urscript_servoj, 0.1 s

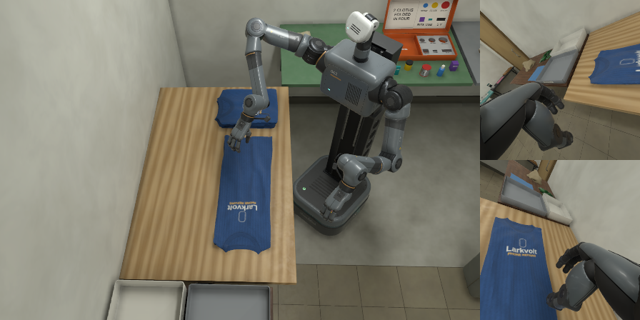R joints 98 83 -118 124 44 -41 85, 577 -229 246, 1 1 -100, 100 3 1, 52, tips 17 13 124, 27 81 125, 6 81 125, -16 81 121. L joints 16 23 -3 116 17 -93 17, 573 286 246, 0 0 -100, -100 -3 0, 47, tips 17 -15 124, 26 -78 125, 6 -78 125, -15 -78 121. Torso joints 746. Base. Camera 1363 632 1758, -39 -43 -81, -70 71 -5
servoj([1.7070, 1.4513, -2.0662, 2.1671, 0.7742, -0.7239, 1.4763]) # right
rq_move(117) # right
set_thumb([0.017, 0.013, 0.124]) # right
set_index([0.027, 0.081, 0.125]) # right
set_middle([0.006, 0.081, 0.125]) # right
set_ring([-0.016, 0.081, 0.121]) # right
servoj([0.2794, 0.3964, -0.0444, 2.0287, 0.2954, -1.6224, 0.2985]) # left
rq_move(130) # left
set_thumb([0.017, -0.015, 0.124]) # left
set_index([0.026, -0.078, 0.125]) # left
set_middle([0.006, -0.078, 0.125]) # left
set_ring([-0.015, -0.078, 0.121]) # left
set_torso([0.746])
set_base([0.000, 0.000, 0.0000])

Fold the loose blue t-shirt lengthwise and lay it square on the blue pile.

servoj([1.7065, 1.4425, -2.0637, 2.1640, 0.7748, -0.7283, 1.4802]) # right
rq_move(116) # right
servoj([0.2779, 0.3976, -0.0400, 2.0289, 0.2992, -1.6211, 0.2958]) # left
rq_move(129) # left
set_index([0.027, -0.078, 0.125]) # left
set_ring([-0.016, -0.078, 0.121]) # left
set_base([0.000, 0.000, -0.0193])
